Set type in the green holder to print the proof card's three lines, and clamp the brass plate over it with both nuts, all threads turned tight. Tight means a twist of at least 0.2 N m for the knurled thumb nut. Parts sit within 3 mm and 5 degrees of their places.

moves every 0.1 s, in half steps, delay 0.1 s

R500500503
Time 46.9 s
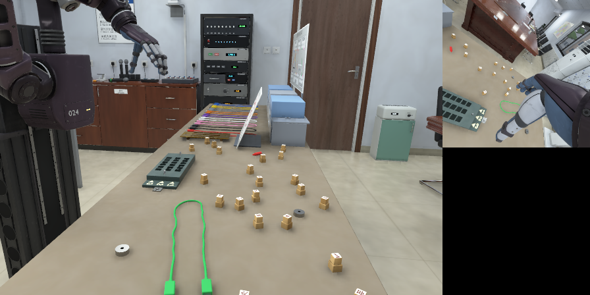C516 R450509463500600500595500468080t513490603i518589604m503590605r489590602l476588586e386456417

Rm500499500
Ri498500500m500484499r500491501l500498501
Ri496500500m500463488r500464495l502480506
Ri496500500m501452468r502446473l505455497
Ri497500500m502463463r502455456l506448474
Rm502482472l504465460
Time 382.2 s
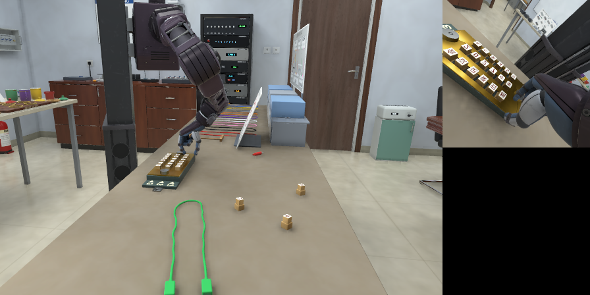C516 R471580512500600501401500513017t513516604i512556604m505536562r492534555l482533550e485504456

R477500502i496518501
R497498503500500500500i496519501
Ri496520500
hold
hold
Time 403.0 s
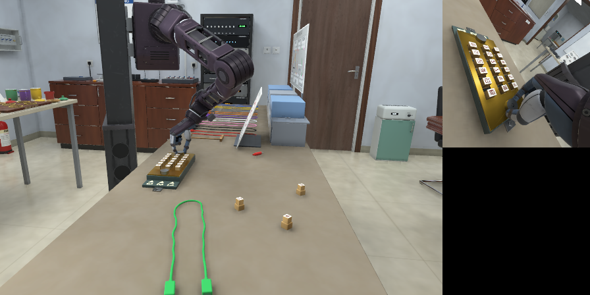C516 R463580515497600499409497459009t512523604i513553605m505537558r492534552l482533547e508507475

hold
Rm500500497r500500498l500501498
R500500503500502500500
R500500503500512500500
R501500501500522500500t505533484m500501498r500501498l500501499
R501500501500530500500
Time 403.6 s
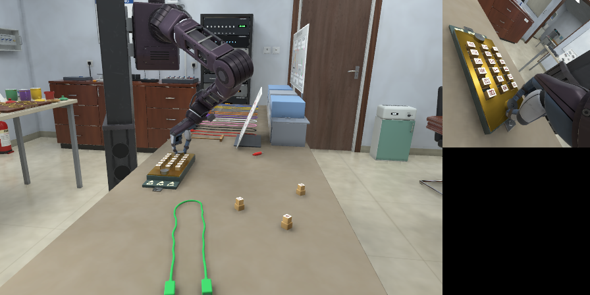C516 R463580515497600499407497463009t512523604i513553606m506537554r492534549l482534544e507507474

R500500503500532500500
R500500503500532500500
R500500503500532500500
R500498503500532500500t510533484r499501499l500500499e485480475
R500498503500532500500
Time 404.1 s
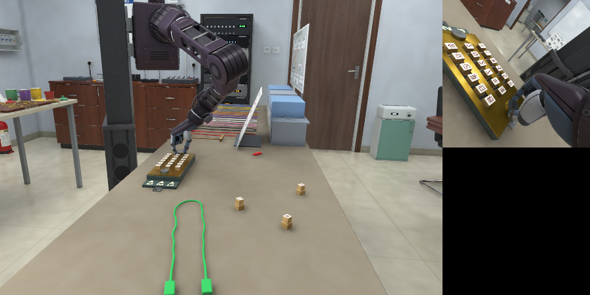C516 R463580515496600500401496488009t508524604i514553606m506538553r492535548l482535543e503504468

R500500503500532500500
R500500503500532500500t513533484r500501500
R500498503500526500500
R500498503499518499500
R501500504499512499500t515534484
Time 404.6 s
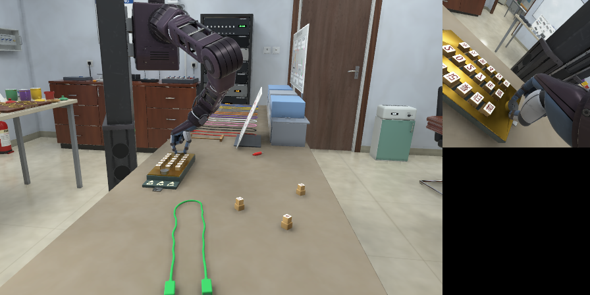C516 R463580515496600500401496511009t506523604i515552606m506538553r491536547l482535543e499500463

R501500504500512500500
R500498503501512499500t516534483
R500498503501512499500
R500500503500510500500t517534483i505467482
R501500504500512500500
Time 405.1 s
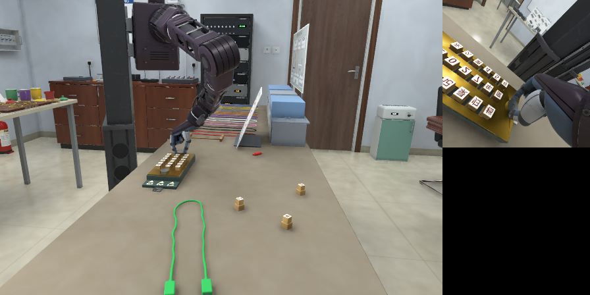C516 R463580515497600501402497519009t507523604i515552606m506538553r491536547l482535543e497499461

R503498503500512500500t518535483
R501498501500512500500
R501500501500512500500
R500500503500500500500t519535482i506467482
hold
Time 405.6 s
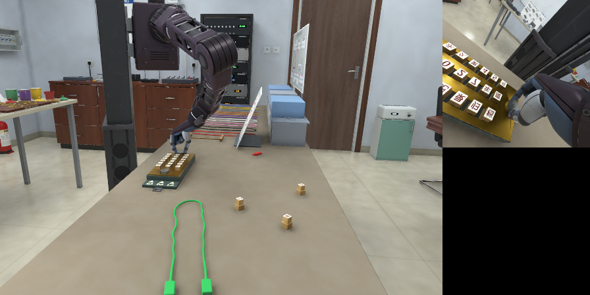C516 R463580515497600501404496527009t507523604i515553606m506538553r491536547l482535543e496498459

hold
hold
Ri507468483
Rt515533485i506470484
Rt508516496i501486495
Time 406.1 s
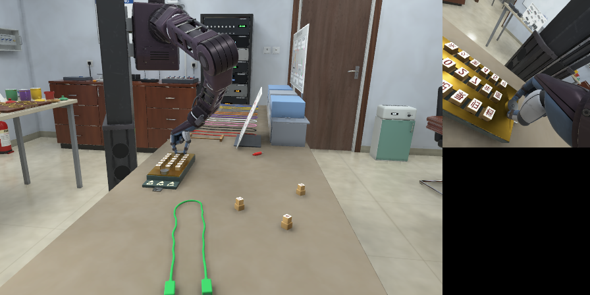C516 R463580515497600501403496524010t509523604i513553606m506538553r491536547l482535543e496498460

Rt500499500i500501500
Rt500497500i500503500
Rt501496500i500504500
Rt503491500i500510500m500499503r500500501l500500501
Rt504492500i500510499m500499506r500500503l500498504
R500500500t505493500i500506499m500499507r500497504l500499503
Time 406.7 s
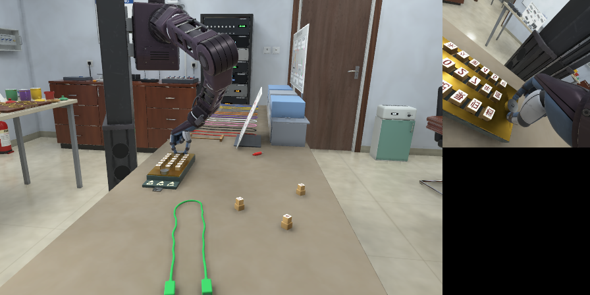C516 R463580515497600501403497525016t509518604i513558606m506538553r491536547l482535543e496498460

Rt504496500m500499506r500498505l501499505
Rt503498500i499499500m500500504r500500503
Rt502500500r500500503l501499503
R500488503t501501500l500499502
R499472501t501502500m500500501r500499502l500500501
